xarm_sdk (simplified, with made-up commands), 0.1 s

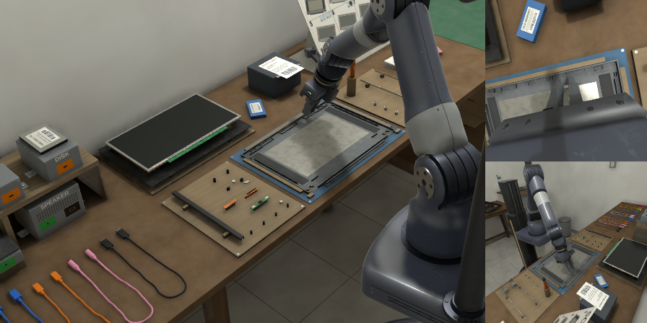R 549 -252 845, 42 -4 -91, -10 -100 0, 13. Camera -263 1010 1816, 51 -61 -60, -80 -60 -7
arm.set_servo_cartesian([549.3, -252.2, 844.6, -179.7, -25.1, -5.6])
arm.set_gripper_position(102)

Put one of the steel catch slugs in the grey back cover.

arm.set_servo_cartesian([549.9, -299.2, 844.2, -179.8, -24.9, -8.8])
arm.set_gripper_position(82)
